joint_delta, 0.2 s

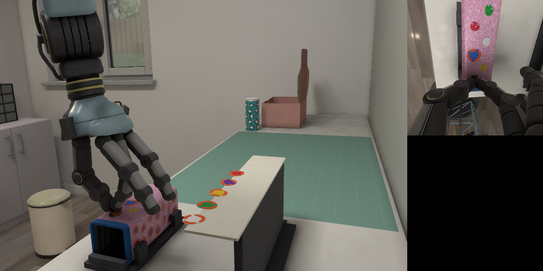R joints 53 42 25 125 117 -29 -41, 482 -313 114, -6 -15 -99, -40 -90 16, 0, tips 0 -11 175, 30 94 177, 0 7 178, -30 99 175. Torso joints 572. Camera -75 -464 341, 98 -2 -22, -3 -100 -4

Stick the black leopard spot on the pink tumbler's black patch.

R586517553492577524380500t500508497i500501499m500487494r500500500
